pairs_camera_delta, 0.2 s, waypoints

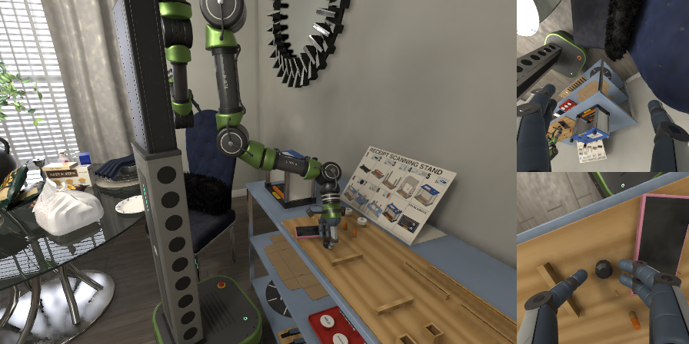R 247 241 896, 1 91 41, -8 -40 91, 44, tips 0 -31 146, 12 30 146, -12 30 146. L -395 -352 1535, 31 93 18, 45 -31 84, 126, tips 0 75 145, 12 -74 147, -12 -74 147. Base. Camera 582, -2 -94 -34

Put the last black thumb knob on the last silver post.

R: position x=+0 y=+10 z=+4 rotation rx=+0.0 ry=-0.2 rz=+0.1 grip=-1 thumb thumb_x=+0 thumb_y=+0 thumb_z=+0 index index_x=+0 index_y=+0 index_z=+0 middle middle_x=+0 middle_y=+0 middle_z=+0 | L: position x=-1 y=+0 z=+1 rotation rx=-0.2 ry=+0.6 rz=+0.3 | base forward=+0 left=+0 turn_left=+0.0
